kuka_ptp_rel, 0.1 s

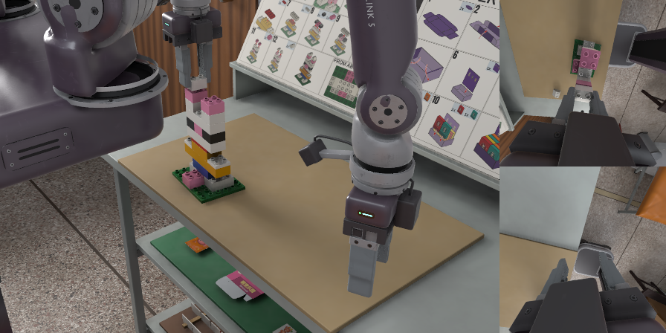R joints 52 26 45 99 0 11 12, 252 -438 160, -1 1 -100, -90 -44 0, 60. L joints -18 1 65 89 0 26 -78, 355 91 219, 0 0 -100, -99 10 0, 30. Torso joints 836. Base. Camera -222 -811 639, 53 68 -50, 79 -62 -1

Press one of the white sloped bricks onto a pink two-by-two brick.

L: PTP_REL {A1 -0.03, A2 0.26, A3 -0.13, A4 -0.27, A5 -0.01, A6 0.15, A7 0.04}
L: GRIP(0.3)
